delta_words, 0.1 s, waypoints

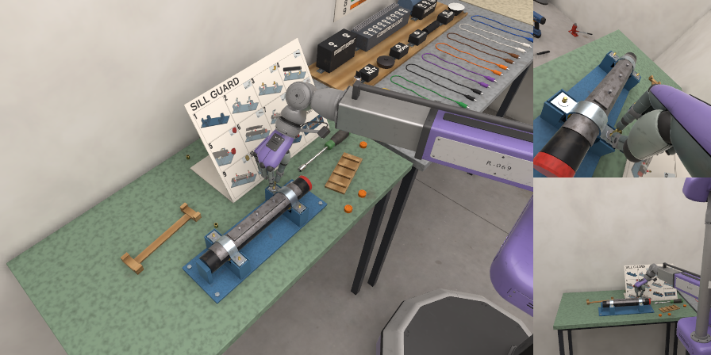R 5 836 722, 0 100 -2, -70 -1 -71, 0, tips 15 41 122, 16 61 122, 7 32 71, -7 29 64, -17 31 56. Base. Camera 929, -2 75 66, 100 2 0

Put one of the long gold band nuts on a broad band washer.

R down 4 tipaway 0 open 1t501509497i501493498m500500500r500500499l500499502 B500500500
